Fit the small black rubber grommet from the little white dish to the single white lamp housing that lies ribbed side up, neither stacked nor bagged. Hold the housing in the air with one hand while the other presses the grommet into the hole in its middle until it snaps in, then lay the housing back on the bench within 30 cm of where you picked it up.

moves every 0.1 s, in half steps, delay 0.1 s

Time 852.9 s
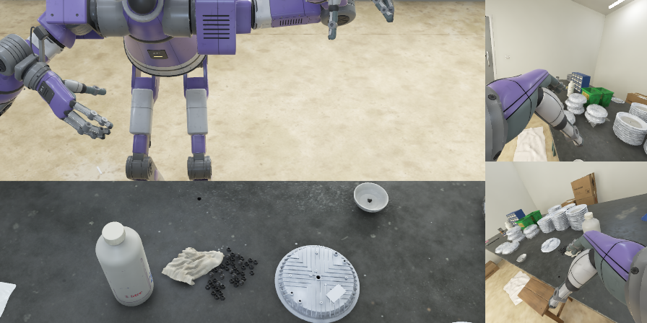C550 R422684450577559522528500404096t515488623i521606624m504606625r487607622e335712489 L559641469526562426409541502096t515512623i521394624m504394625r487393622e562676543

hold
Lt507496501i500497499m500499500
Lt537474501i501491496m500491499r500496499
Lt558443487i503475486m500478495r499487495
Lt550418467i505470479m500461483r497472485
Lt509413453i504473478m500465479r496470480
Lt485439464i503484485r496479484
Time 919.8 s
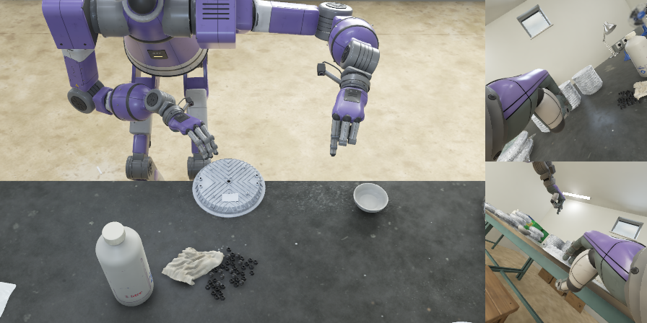C550 R477748474549562438538421452044t515517624i521576626m504576625r488577622e376757543 L549692428486582445520557579000t521456580i518452625m506456574r490460567e561689543

R517500462e522504468
R521500458e526502467
R523500458
R521500458
R521500458
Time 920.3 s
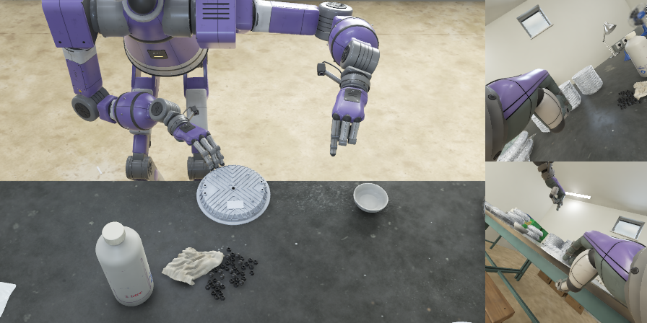C550 R481748464549561438538421452044t515517624i521576626m504576625r488577622e382758534 L549692428486582445520557579000t521456580i518452625m506456574r490460567e561689543

R521500458
R523500458
R520500464
R515500474m500501500
R508500483e513498491
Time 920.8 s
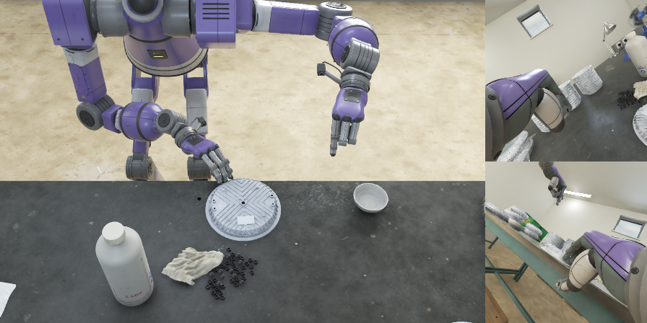C550 R487748453549561438538421452044t515517624i521576626m504576625r488577622e388757524 L549692428486582445520557579000t521456580i518452625m506456574r490460567e561689543

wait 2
R500500500
hold
Rt500497500i500502499m500503500r500503500
R497496506t500492500i500508499m500510500r500508500
R492488513t500491500i500508500m500512500r500509500
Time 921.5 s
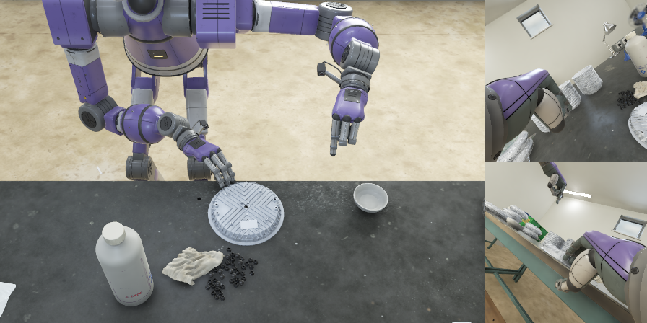C550 R489748450549562438538421452045t515517624i521577626m504577625r488577622e390757523 L549692428486582445520557579000t521456580i518452625m506456574r490460567e561689543

R482474516498500500500t500494500i500506500m500507500
R472458513m500501500e465494474
R463440504496500498500e457488455
R461430493495500495500e455482440
R459426489493500495500m500499500e456478443
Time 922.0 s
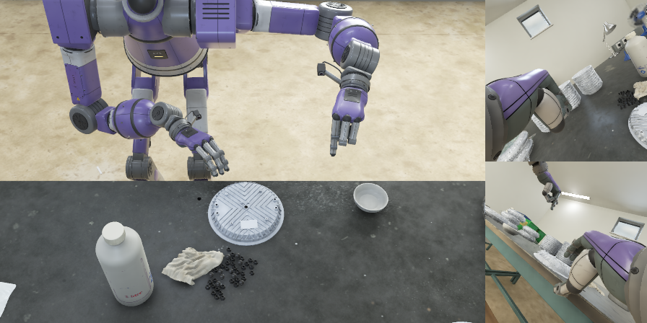C550 R483738453550560437537420453062t515508624i521585625m504586625r488586622e383756518 L549692428486582445520557579000t521456580i518452625m506456574r490460567e561689543

R461430487493500495500
R471448491
R481466494498500498500
R492484497498500498500
hold
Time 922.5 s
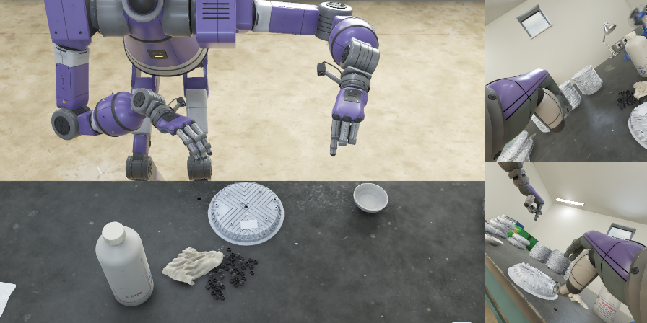C550 R474722450552555435534417457062t515508624i521585625m504586625r488586622e375751507 L549692428486582445520557579000t521456580i518452625m506456574r490460567e561689543

R500498500
hold
hold
hold
hold
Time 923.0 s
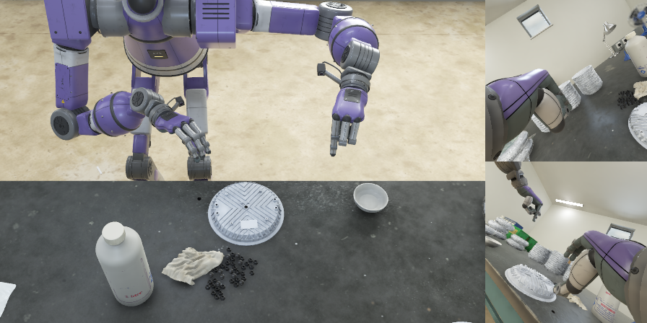C550 R473722450552554434534416457062t515508624i521585625m504586625r488586622e374751507 L549692428486582445520557579000t521456580i518452625m506456574r490460567e561689543

hold
hold
hold
hold
hold
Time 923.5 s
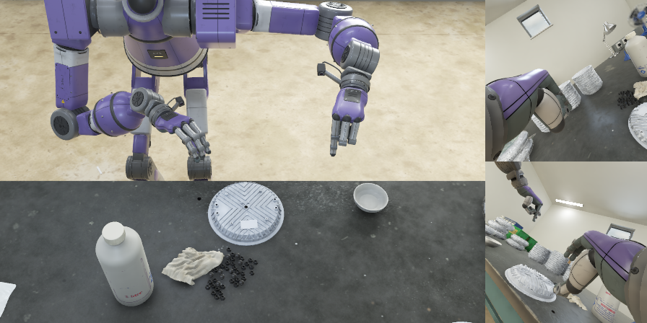C550 R473722450552554434534416457062t515508624i521585625m504586625r488586622e374751507 L549692428486582445520557579000t521456580i518452625m506456574r490460567e561689543

done
